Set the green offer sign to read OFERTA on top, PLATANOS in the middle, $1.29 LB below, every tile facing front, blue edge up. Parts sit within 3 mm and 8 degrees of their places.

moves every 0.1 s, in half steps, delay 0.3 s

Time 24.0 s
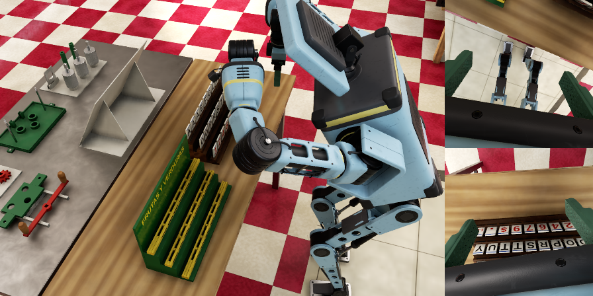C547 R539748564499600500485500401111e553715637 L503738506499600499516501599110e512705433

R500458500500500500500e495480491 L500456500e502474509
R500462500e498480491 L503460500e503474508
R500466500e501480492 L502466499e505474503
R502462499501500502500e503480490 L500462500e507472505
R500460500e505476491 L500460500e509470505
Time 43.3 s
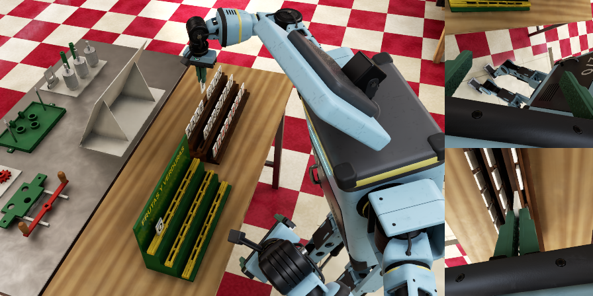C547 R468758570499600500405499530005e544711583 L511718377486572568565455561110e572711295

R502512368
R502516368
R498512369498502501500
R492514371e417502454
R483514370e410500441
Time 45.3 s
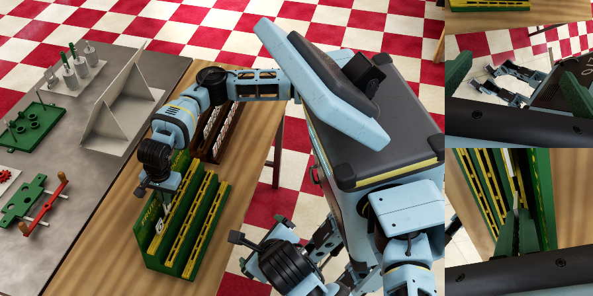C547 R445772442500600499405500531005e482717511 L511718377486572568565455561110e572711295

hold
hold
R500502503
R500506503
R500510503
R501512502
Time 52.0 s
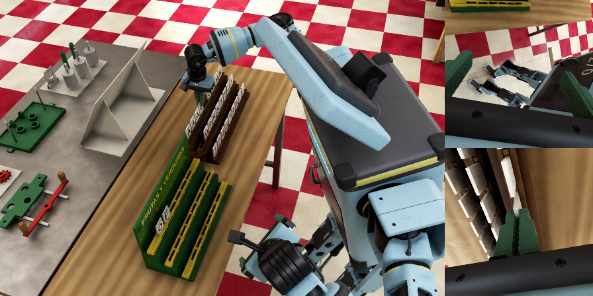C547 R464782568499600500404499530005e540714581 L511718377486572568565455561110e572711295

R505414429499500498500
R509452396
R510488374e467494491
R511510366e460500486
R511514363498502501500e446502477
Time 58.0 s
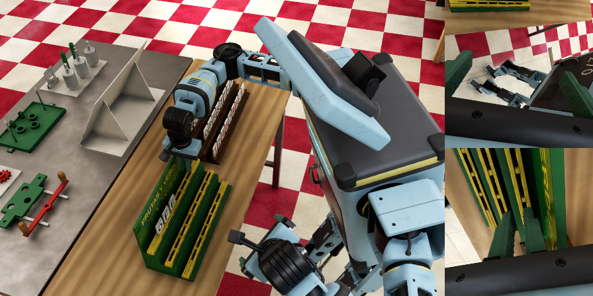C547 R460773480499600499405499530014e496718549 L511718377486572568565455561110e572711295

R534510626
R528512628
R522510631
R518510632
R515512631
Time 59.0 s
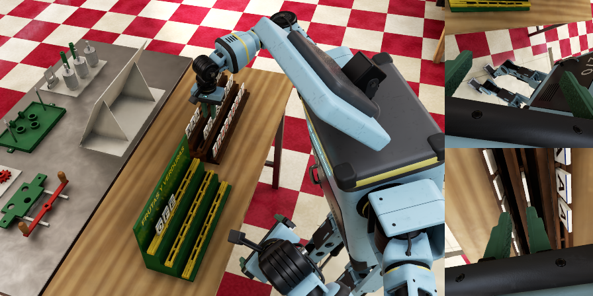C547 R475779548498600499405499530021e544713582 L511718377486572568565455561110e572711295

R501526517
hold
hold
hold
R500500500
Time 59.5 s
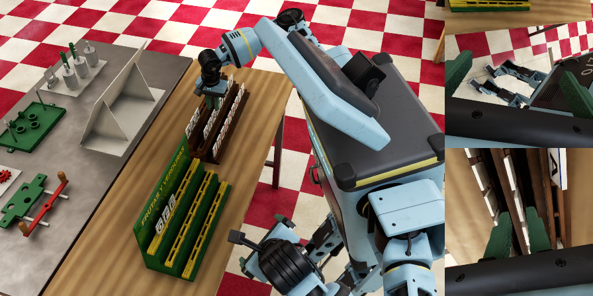C547 R476787564499600499405499530021e549712584 L511718377486572568565455561110e572711295

hold
R500510500500498497500
R499520498
R500526497
R500526500
R500520500
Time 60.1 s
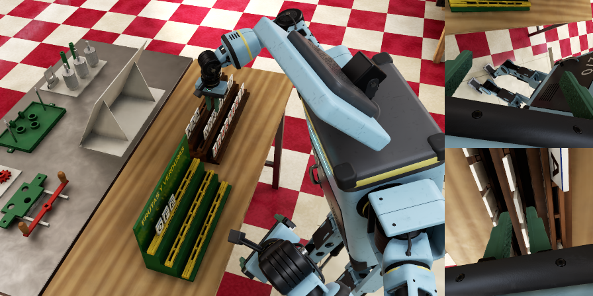C547 R476789564500600499404500529021e549712584 L511718377486572568565455561110e572711295

R500512500500500500480
hold
hold
hold
hold
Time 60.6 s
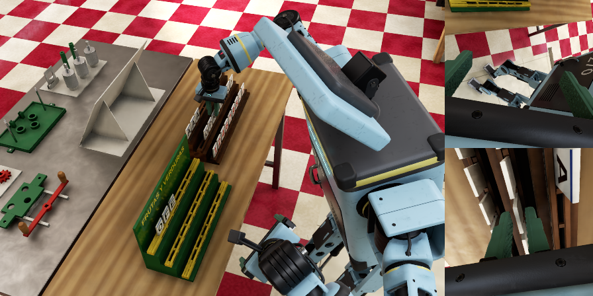C547 R476794564500600499404500529011e547713583 L511718377486572568565455561110e572711295

R500482500
R499458498
R499426498
R498400497
R496394473
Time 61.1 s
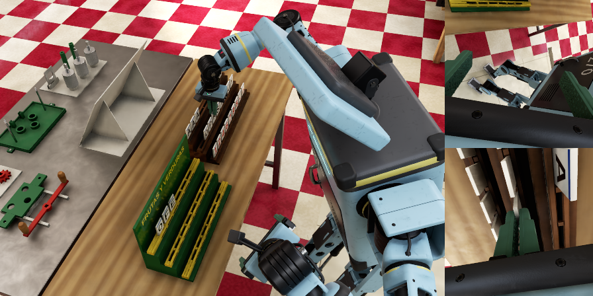C547 R476792564500600499404500529005e547713583 L511718377486572568565455561110e572711295

R493404439
R488438405
R485474379
R484498367500502500500e425510480
R484506364
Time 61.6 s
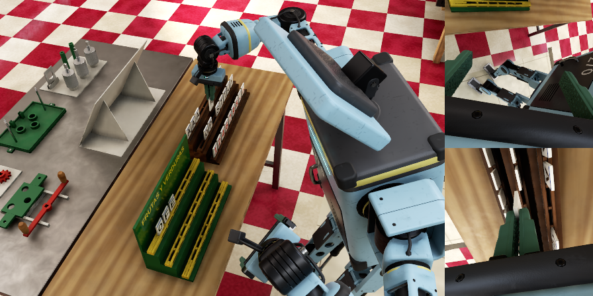C547 R475767556499600500404499529005e549710584 L511718377486572568565455561110e572711295

R481506364
R480510365
R471508367
R465508369497502500500e400510429
R461510370e404508418
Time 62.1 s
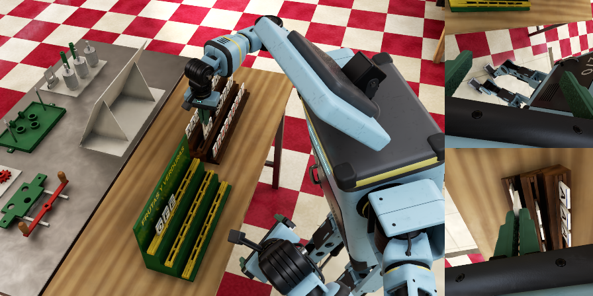C547 R472767520500600500405500530005e529713577 L511718377486572568565455561110e572711295

R456508374e409508409
R453508377e416510401
R449510382e426510398
R454512394500500503500e442508405
R463516412
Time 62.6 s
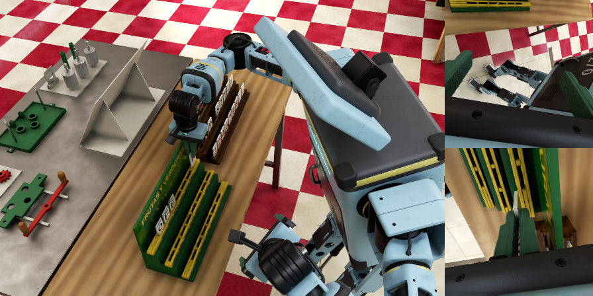C547 R462769486501600499405501531005e502716556 L511718377486572568565455561110e572711295

R475520440
R484520467
R492512486
R499506496
hold
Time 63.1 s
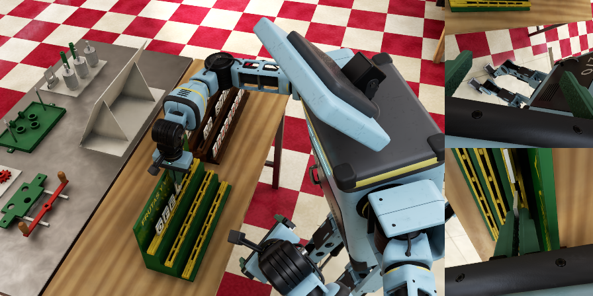C547 R452773463500600499405500531005e488719533 L511718377486572568565455561110e572711295

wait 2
R498502501
R498508501
R500512500503500500500
R500512500
R500510500
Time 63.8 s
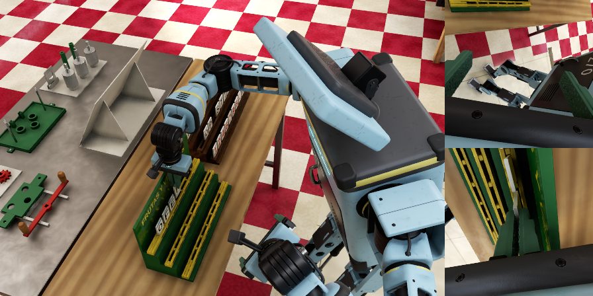C547 R451774462500600499405500531005e487720531 L511718377486572568565455561110e572711295

R500512500
R500512500
R500512500
R500512500
R500512500
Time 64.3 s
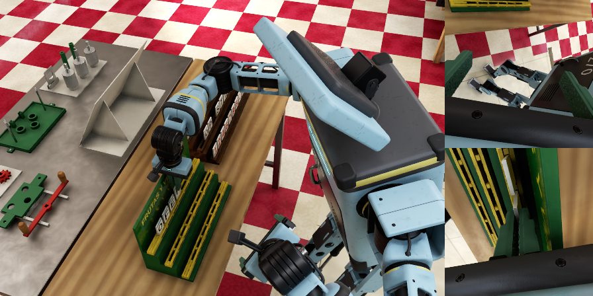C547 R451777462499600500405499531005e487721530 L511718377486572568565455561110e572711295

hold
hold
hold
R500504500500498500510
R500504500500498500509
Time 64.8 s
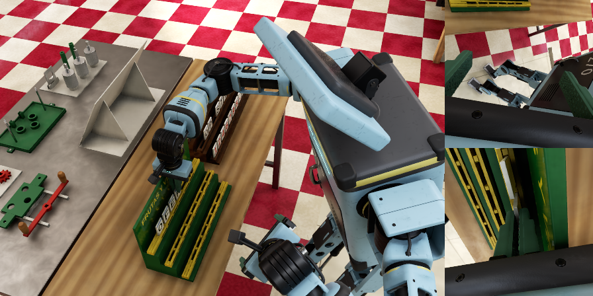C547 R451780462499600500405500531005e487722530 L511718377486572568565455561110e572711295

R500500500500500500500
hold
R500492500
R500474500
R506460513
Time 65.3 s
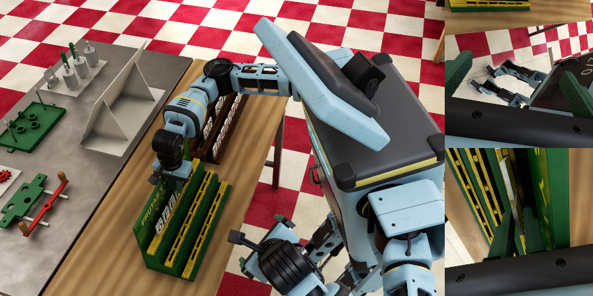C547 R451780462499600500405500531014e487722530 L511718377486572568565455561110e572711295

R519462546
R535478582
R543494606
R548506615499500498500
R549512619
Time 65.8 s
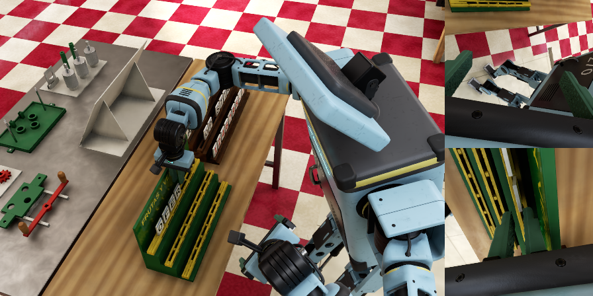C547 R454773468499600500405499531014e489719535 L511718377486572568565455561110e572711295

R548514618
R545514620
R539514623500500500507
R534512623
R530512624
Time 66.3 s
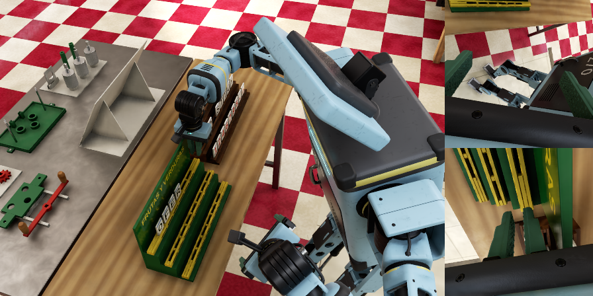C547 R466775499499600499405499531014e507719562 L511718377486572568565455561110e572711295

R527512624
R523514625
R521514626
R521512626
R522512628502498499500
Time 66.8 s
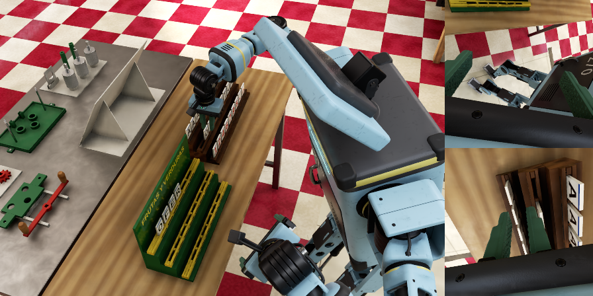C547 R474779532499600499405499531021e533715579 L511718377486572568565455561110e572711295

R523512625
R522514621e546494509
R520516612500500500500
R515518596
R513520574
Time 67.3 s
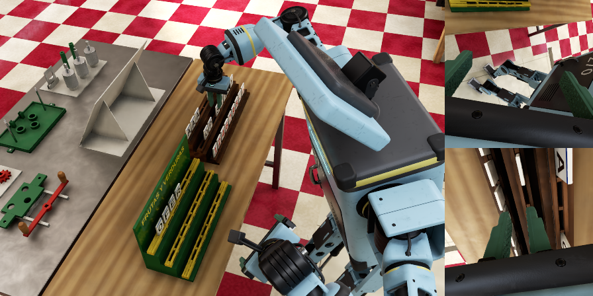C547 R480782566499600499405499530021e552710584 L511718377486572568565455561110e572711295

R508520545
R504518525
hold
hold
hold
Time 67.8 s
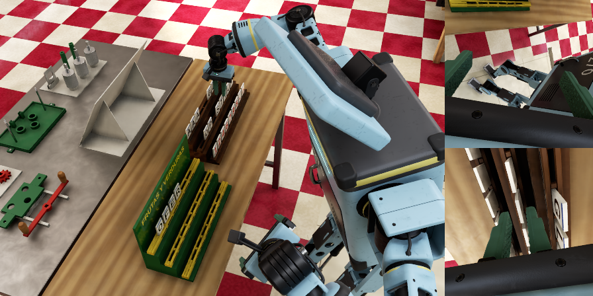C547 R483787586499600499405499530021e557710585 L511718377486572568565455561110e572711295

hold
hold
hold
R502512499
R502522499
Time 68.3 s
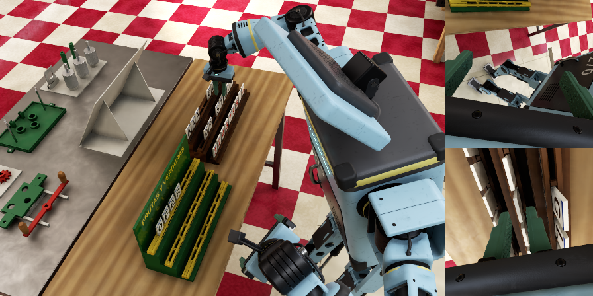C547 R483788586499600499405499530021e557710585 L511718377486572568565455561110e572711295

R500526500
R499524498
R500518500
R500510500500500500480
R500504500
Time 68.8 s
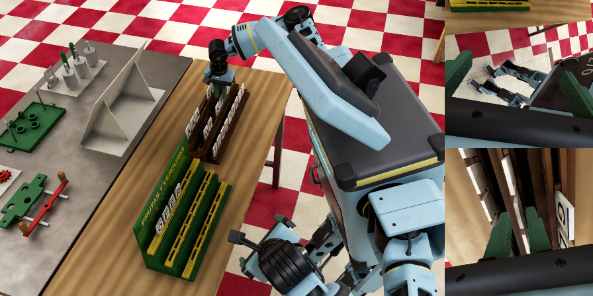C547 R483792586499600499405499530021e556710585 L511718377486572568565455561110e572711295

hold
hold
R500498500
R500480500
R500454500
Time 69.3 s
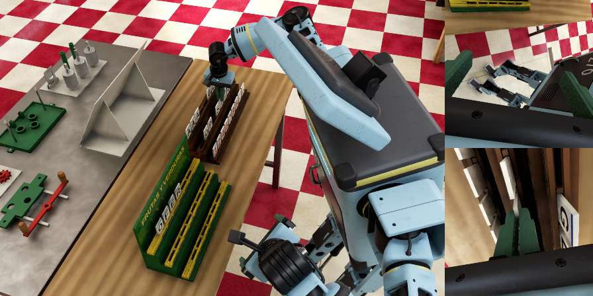C547 R483794586499600499405499530005e555711585 L511718377486572568565455561110e572711295

R500422500
R498398494
R494394469
R489408438e497502500
R482444404e479510499
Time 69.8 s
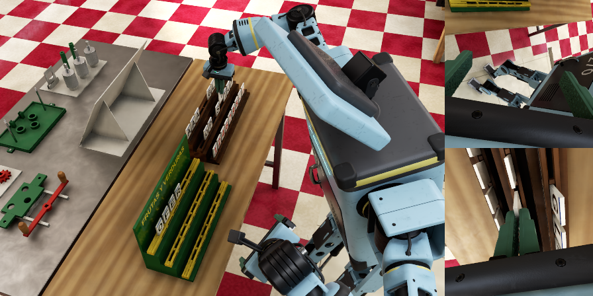C547 R483782586499600499405499530005e558709585 L511718377486572568565455561110e572711295

R477478381499500498500
R476498371
R478508369
R477506368
R477506368498502501500
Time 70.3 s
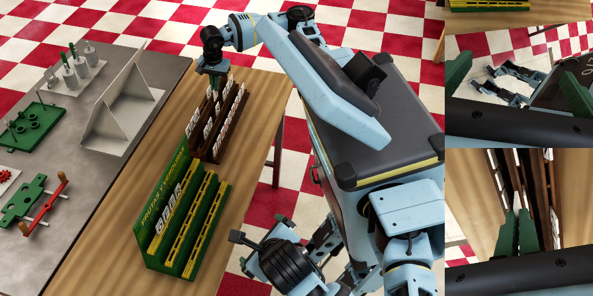C547 R479765564499600499405499530005e556709585 L511718377486572568565455561110e572711295

R478508369
R476508371
R473506370e401516453
R468506370e397512441
R462506375
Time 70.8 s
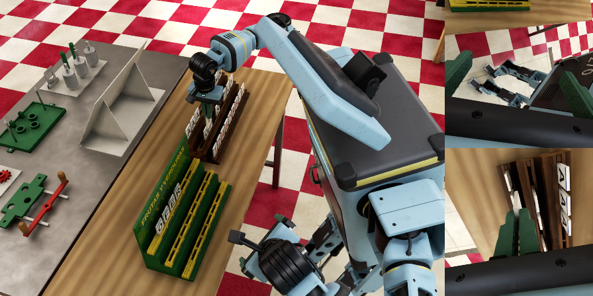C547 R474767529499600499405500531005e536713580 L511718377486572568565455561110e572711295

R457508376
R453508379
R452510385
R457512401
R465516421e452504431
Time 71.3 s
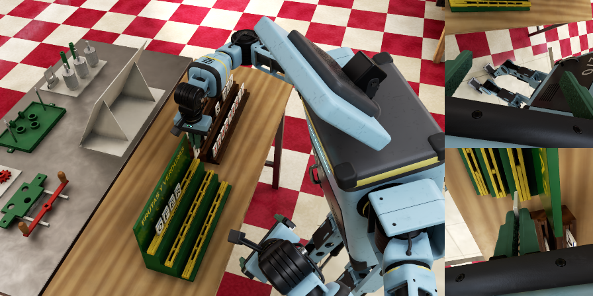C547 R464769495500600499405500531005e509717563 L511718377486572568565455561110e572711295

R477520449
R488518472
R494512489
hold
hold
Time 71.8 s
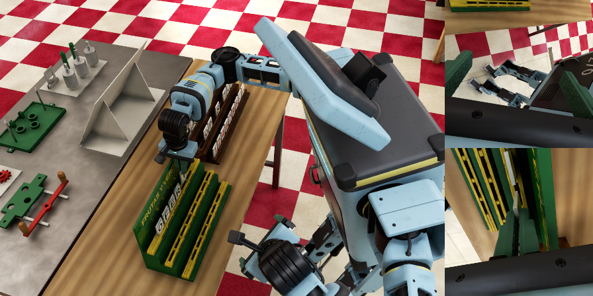C547 R455773473500600499405500531005e493720543 L511718377486572568565455561110e572711295

hold
hold
hold
hold
hold
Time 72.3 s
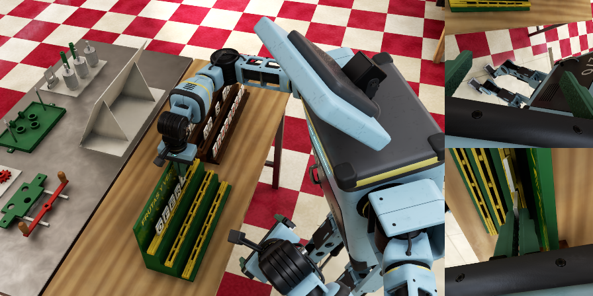C547 R455774473500600498405500531005e492721541 L511718377486572568565455561110e572711295

hold
hold
hold
R500502500
R500508500
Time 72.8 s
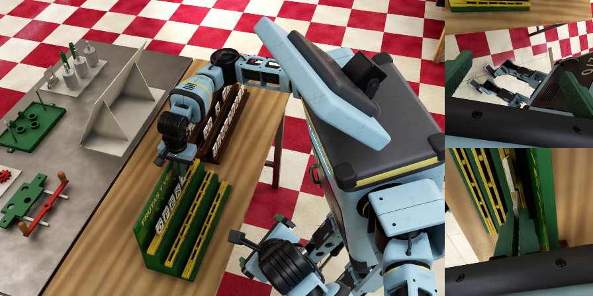C547 R455774473500600498405500531005e492721541 L511718377486572568565455561110e572711295

R500512500503500500500
R500512500
R500510500
R500512500
R500512500
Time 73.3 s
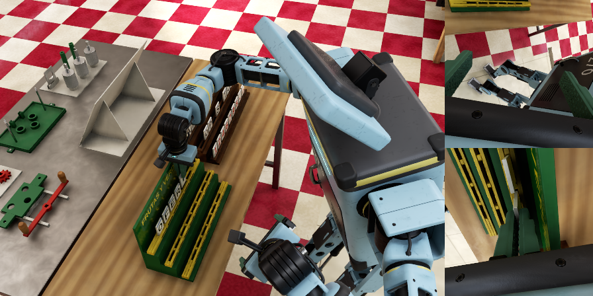C547 R455776473499600500405500531005e492721541 L511718377486572568565455561110e572711295

R500512500
R500512500
R500512500
R500508500
hold
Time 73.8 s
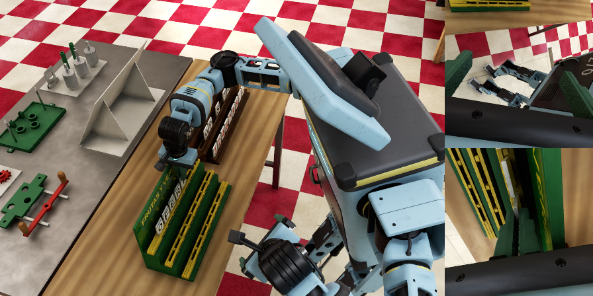C547 R455779473499600500405500531005e492723541 L511718377486572568565455561110e572711295

hold
hold
hold
hold
R500500500
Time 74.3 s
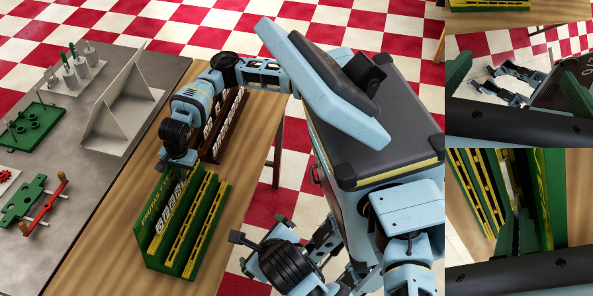C547 R455780473499600500405499531005e492723541 L511718377486572568565455561110e572711295

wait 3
R500500500500500500510
R500500500500500500509
hold
hold
R500492500
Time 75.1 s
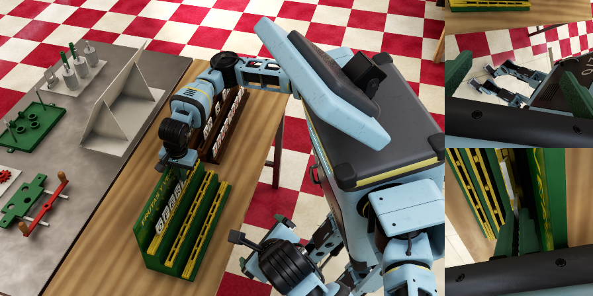C547 R455780473499600500405500531005e492723541 L511718377486572568565455561110e572711295

R500472500
R506450513
R520436545
R534432578
R543434599499500498500
